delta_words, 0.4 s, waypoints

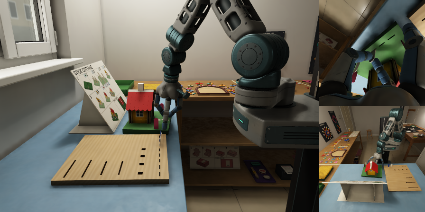R 28 317 937, -9 97 24, -99 -12 10, 4, tips 0 -12 156, 98 0 156, 0 12 156, -98 0 156. Base. Camera 382, 0 29 96, 100 1 0

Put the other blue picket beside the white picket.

R left 1 up 12 open 3t500498501i524500485m500502501r475500484 B500500500
